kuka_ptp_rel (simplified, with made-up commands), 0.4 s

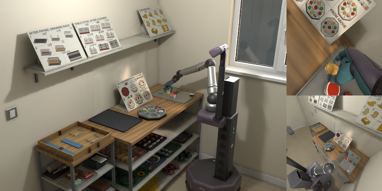R joints 52 39 47 91 -12 29 -30, 616 -111 85, 1 0 -100, 95 31 1, 23, tips 15 20 124, 15 72 125, 7 44 67, -10 41 59, -22 40 53. Torso joints 608. Base. Camera -1119 2803 1406, 53 -76 -37, -82 -57 0

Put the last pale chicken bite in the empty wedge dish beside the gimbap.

PTP_REL {A1 -11.73, A2 -10.38, A3 -3.76, A4 11.87, A5 0.75, A6 -7.86, A7 12.16}
GRIP(8.3)
